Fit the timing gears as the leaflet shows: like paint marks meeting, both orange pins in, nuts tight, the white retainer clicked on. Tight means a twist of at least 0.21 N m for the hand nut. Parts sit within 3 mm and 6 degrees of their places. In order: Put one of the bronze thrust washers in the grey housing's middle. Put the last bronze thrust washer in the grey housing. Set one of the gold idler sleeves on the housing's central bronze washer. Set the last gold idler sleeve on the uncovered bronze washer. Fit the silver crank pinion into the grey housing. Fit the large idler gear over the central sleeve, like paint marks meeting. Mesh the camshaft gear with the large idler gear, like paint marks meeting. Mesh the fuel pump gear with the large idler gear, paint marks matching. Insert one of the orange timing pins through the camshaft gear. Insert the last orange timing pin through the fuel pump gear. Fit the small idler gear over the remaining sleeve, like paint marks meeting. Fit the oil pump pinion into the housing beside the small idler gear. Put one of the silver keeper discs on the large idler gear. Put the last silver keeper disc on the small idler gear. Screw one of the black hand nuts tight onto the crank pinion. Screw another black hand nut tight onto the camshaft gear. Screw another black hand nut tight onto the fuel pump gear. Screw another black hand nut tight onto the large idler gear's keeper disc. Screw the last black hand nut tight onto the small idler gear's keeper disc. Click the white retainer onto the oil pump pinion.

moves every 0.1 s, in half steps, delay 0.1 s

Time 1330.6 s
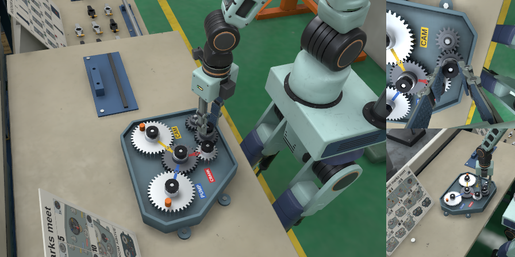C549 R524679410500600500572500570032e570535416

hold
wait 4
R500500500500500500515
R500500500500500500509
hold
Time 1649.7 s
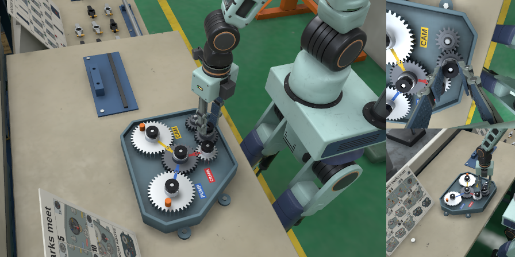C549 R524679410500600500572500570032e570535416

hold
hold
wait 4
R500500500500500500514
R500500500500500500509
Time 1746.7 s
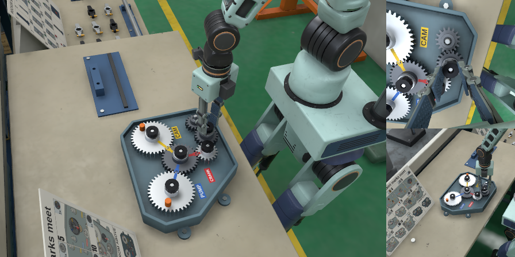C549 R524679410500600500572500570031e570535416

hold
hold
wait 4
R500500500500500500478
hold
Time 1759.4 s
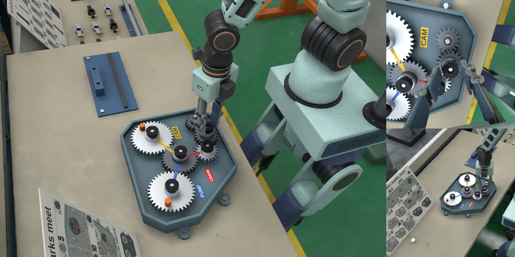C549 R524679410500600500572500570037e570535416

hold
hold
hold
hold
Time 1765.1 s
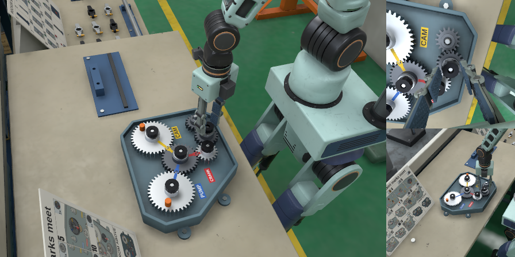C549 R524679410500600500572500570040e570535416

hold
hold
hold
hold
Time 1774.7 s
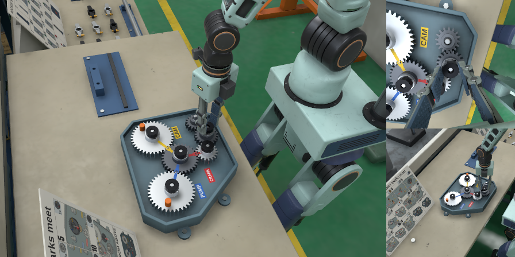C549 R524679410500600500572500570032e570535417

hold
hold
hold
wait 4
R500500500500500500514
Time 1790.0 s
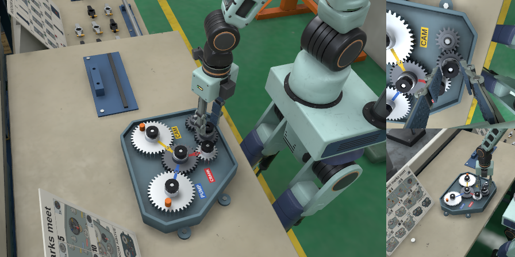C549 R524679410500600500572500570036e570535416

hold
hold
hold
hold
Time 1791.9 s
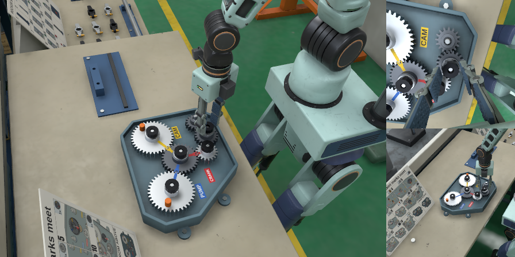C549 R524679410500600500572500570035e570535416

hold
hold
hold
hold
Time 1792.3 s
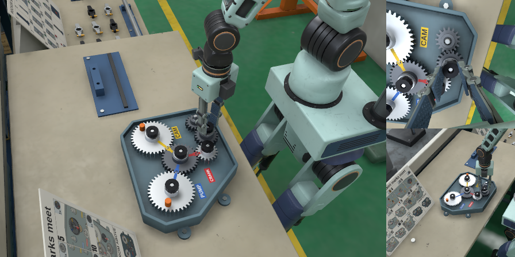C549 R524679410500600500572500570031e570535416

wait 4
R500500500500500500515
R500500500500500500509
hold
hold
hold
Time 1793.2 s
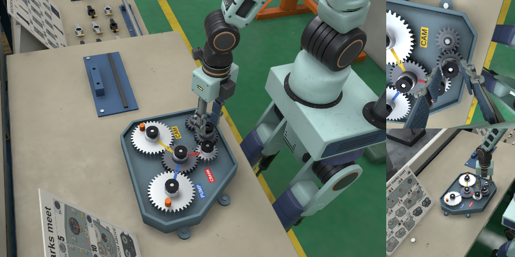C549 R524679410500600500572500570041e570535416

hold
hold
hold
R500500500500500500478
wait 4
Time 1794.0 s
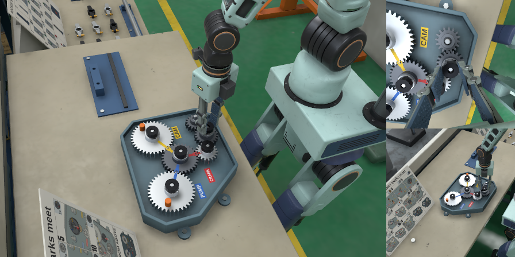C549 R524679410500600500572500570032e570535417

hold
hold
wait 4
R500500500500500500515
R500500500500500500509
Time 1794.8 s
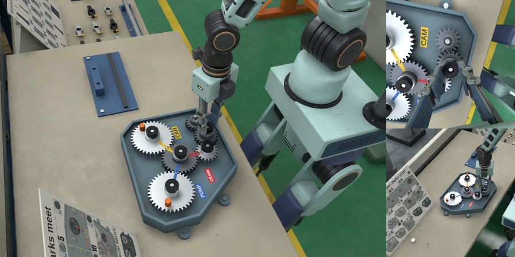C549 R524679410500600500572500570031e570535416

hold
hold
hold
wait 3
R500500500500500500478
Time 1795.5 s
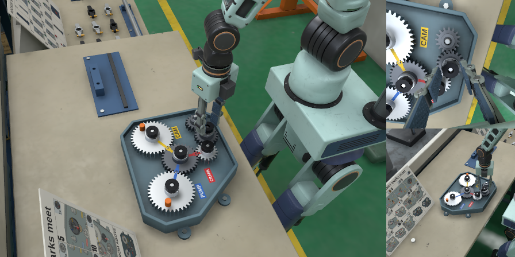C549 R524679410500600500572500570041e570535416

hold
hold
hold
hold
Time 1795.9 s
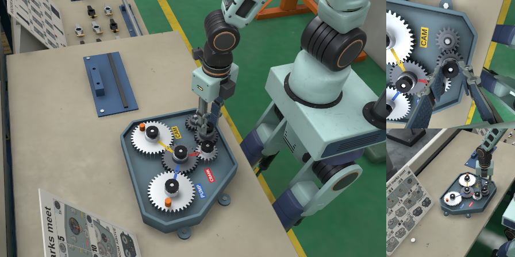C549 R524679410500600500572500570032e570535416

hold
hold
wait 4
R500500500500500500514
R500500500500500500509
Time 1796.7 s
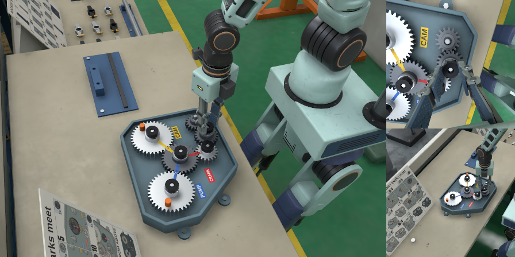C549 R524679410500600500572500570031e570535416

hold
hold
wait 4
R500500500500500500478
hold
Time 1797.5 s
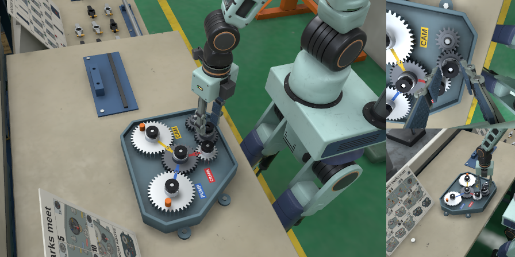C549 R524679410500600500572500570041e570535416

hold
hold
hold
hold
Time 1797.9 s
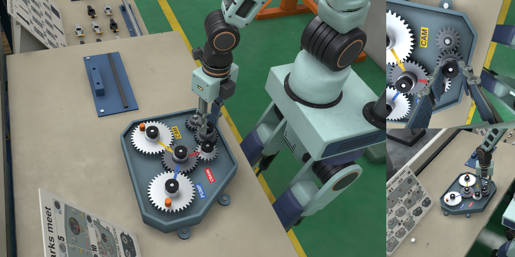C549 R524679410500600500572500570032e570535416

hold
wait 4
R500500500500500500515
R500500500500500500509
hold
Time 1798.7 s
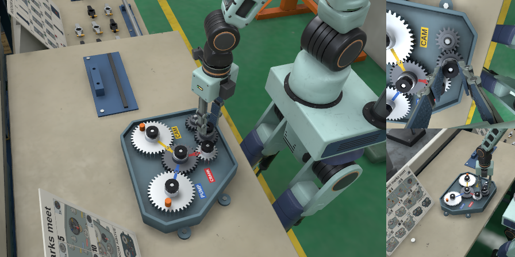C549 R524679410500600500572500570036e570535416

hold
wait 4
R500500500500500500478
hold
hold
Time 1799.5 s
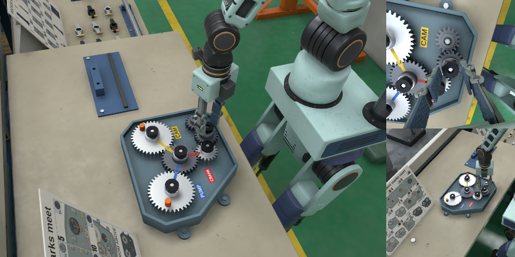C549 R524679410500600500572500570036e570535416

hold
hold
hold
hold
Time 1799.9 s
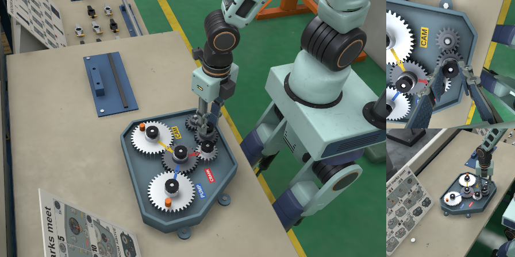C549 R524679410500600500572500570031e570535416

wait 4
R500500500500500500515
R500500500500500500509
hold
hold
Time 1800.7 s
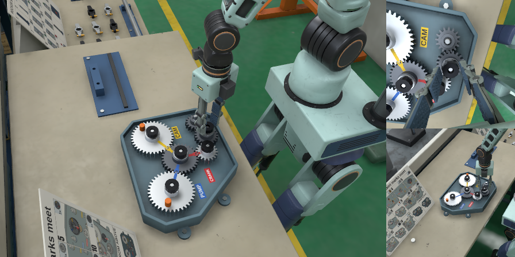C549 R524679410500600500572500570041e570535416

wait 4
R500500500500500500478
hold
hold
hold
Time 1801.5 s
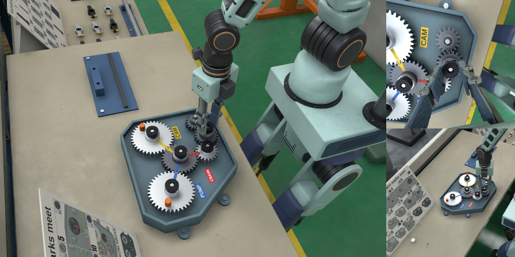C549 R524679410500600500572500570032e570535417

hold
hold
hold
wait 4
R500500500500500500515
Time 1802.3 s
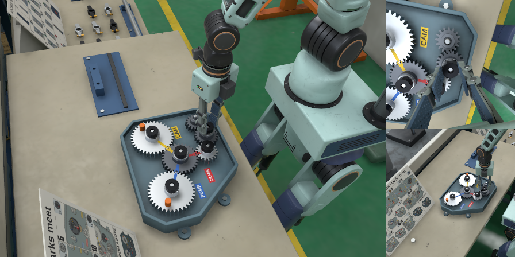C549 R524679410500600500572500570031e570535416

R500500500500500500509
hold
hold
hold
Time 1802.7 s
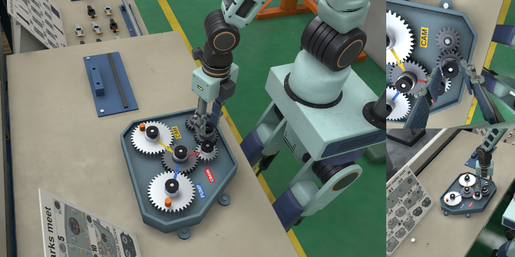C549 R524679410500600500572500570041e570535416

hold
hold
hold
R500500500500500500478
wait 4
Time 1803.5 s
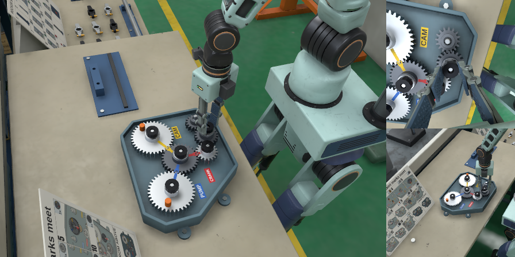C549 R524679410500600500572500570032e570535416

hold
hold
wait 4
R500500500500500500515
R500500500500500500509
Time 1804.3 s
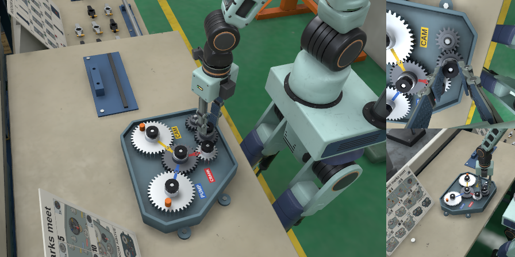C549 R524679410500600500572500570031e570535416

hold
hold
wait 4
R500500500500500500478
hold
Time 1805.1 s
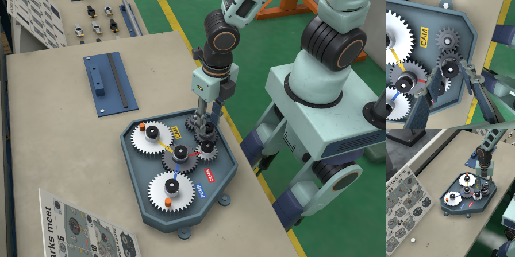C549 R524679410500600500572500570041e570535416

hold
hold
hold
hold
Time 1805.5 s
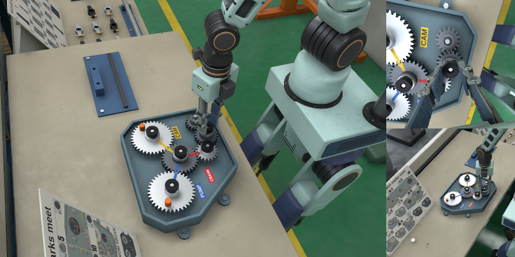C549 R524679410500600500572500570032e570535416

hold
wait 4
R500500500500500500514
R500500500500500500509
hold
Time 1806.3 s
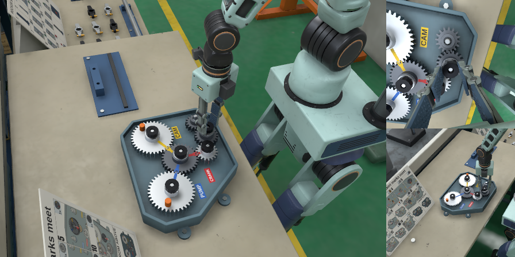C549 R524679410500600500572500570036e570535416

hold
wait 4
R500500500500500500478
hold
hold
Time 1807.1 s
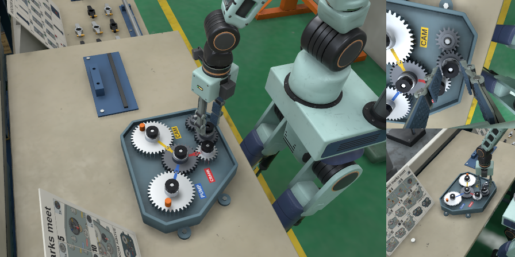C549 R524679410500600500572500570037e570535416

hold
hold
hold
hold
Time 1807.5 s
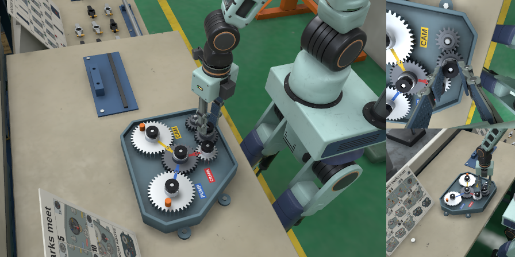C549 R524679410500600500572500570031e570535416

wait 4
R500500500500500500514
R500500500500500500509
hold
hold
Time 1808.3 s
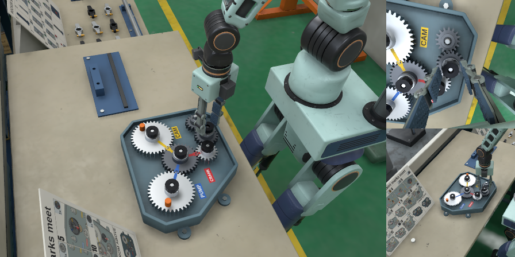C549 R524679410500600500572500570040e570535416

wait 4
R500500500500500500478
hold
hold
hold
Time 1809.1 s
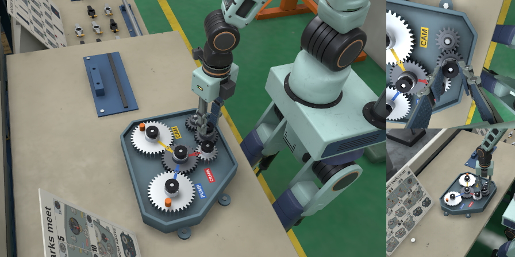C549 R524679410500600500572500570032e570535416

hold
hold
hold
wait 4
R500500500500500500515
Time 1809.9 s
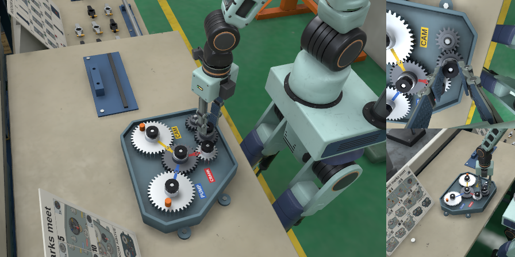C549 R524679410500600500572500570031e570535416

R500500500500500500509
hold
hold
hold
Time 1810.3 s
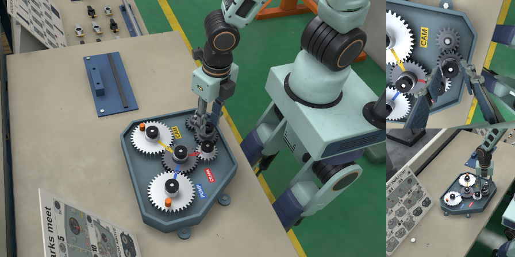C549 R524679410500600500572500570040e570535416

hold
hold
hold
R500500500500500500478
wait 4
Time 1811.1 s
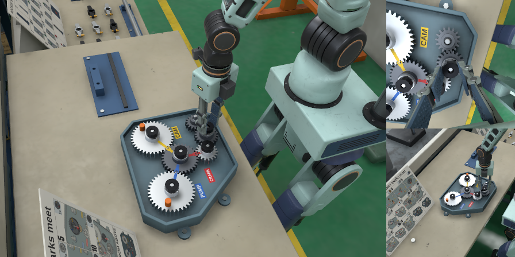C549 R524679410500600500572500570032e570535416

hold
hold
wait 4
R500500500500500500514
R500500500500500500509
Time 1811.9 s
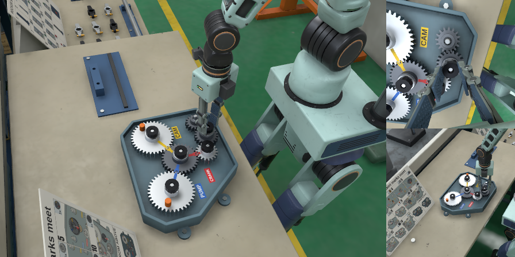C549 R524679410500600500572500570031e570535416

hold
hold
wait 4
R500500500500500500478
hold
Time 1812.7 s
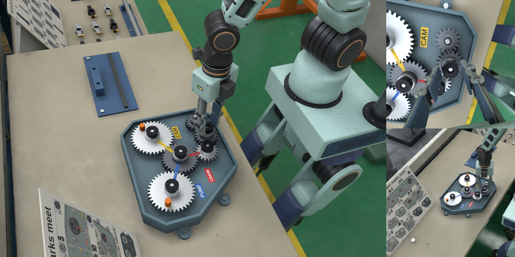C549 R524679410500600500572500570041e570535416

hold
hold
hold
hold
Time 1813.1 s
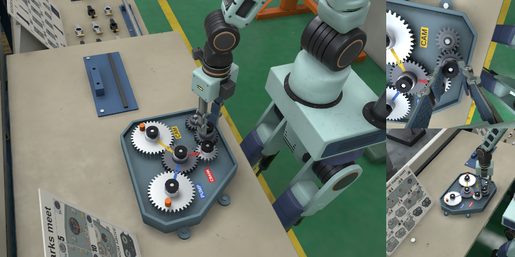C549 R524679410500600500572500570032e570535416

hold
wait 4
R500500500500500500514
R500500500500500500509
hold
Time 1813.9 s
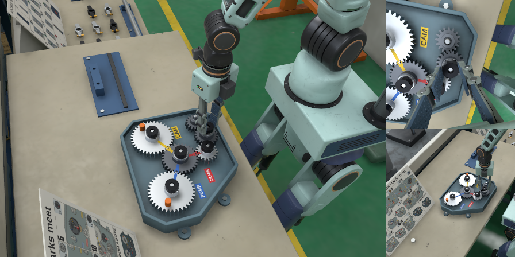C549 R524679410500600500572500570036e570535416

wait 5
R500500500500500500478
hold
hold
hold
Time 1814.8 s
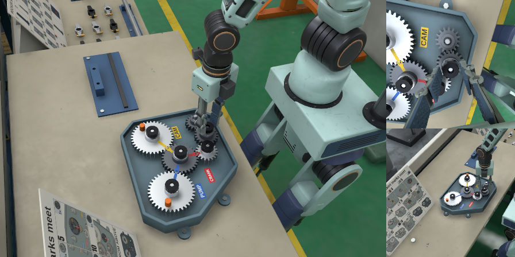C549 R524679410500600500572500570034e570535416

hold
hold
hold
hold
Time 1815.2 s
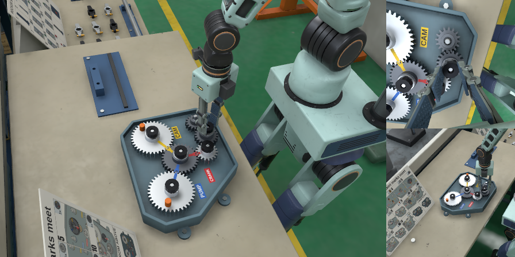C549 R524679410500600500572500570031e570535416

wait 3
R500500500500500500515
R500500500500500500509
hold
hold
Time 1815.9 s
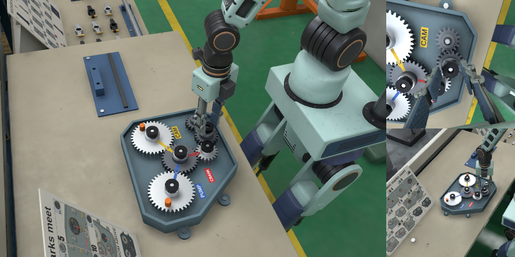C549 R524679410500600500572500570040e570535416

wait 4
R500500500500500500478
hold
hold
hold
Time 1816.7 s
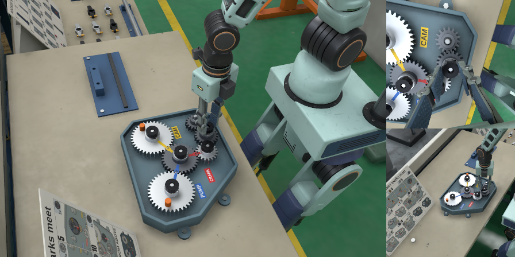C549 R524679410500600500572500570032e570535416

hold
hold
hold
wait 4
R500500500500500500514
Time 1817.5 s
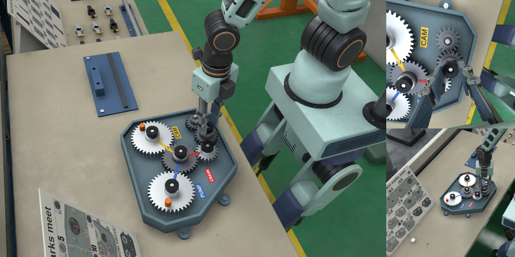C549 R524679410500600500572500570031e570535416

R500500500500500500509
hold
hold
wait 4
R500500500500500500478
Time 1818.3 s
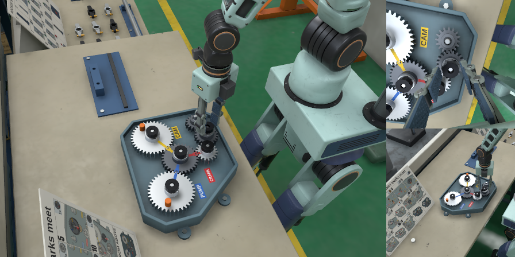C549 R524679410500600500572500570041e570535416

hold
hold
hold
hold
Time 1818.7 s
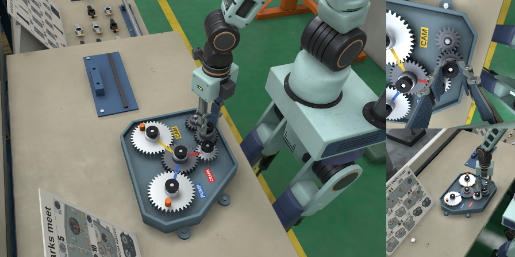C549 R524679410500600500572500570032e570535416

hold
hold
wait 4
R500500500500500500515
R500500500500500500509
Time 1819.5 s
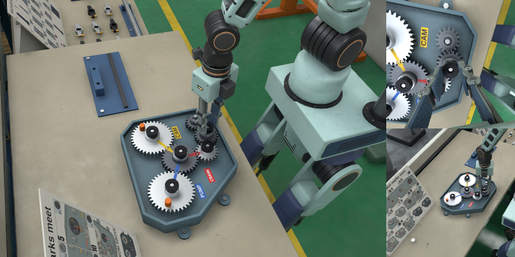C549 R524679410500600500572500570031e570535416

hold
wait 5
R500500500500500500478
hold
hold
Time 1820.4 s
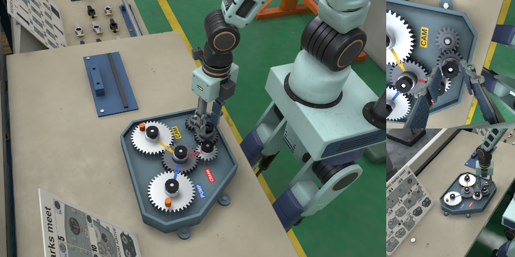C549 R524679410500600500572500570041e570535416

hold
hold
hold
hold
